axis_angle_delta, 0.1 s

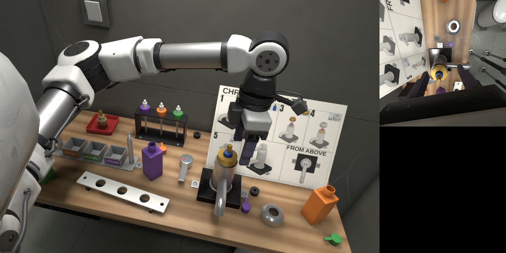R 603 -321 177, 0 0 -100, -97 -24 0, 69. Base. Camera 169 -269 557, 77 13 -62, 22 -97 8

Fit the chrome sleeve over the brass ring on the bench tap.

position: -1.3 -3.6 -2.3; rotation: 0.00 0.00 1.00 6.0; gripper: 7.3
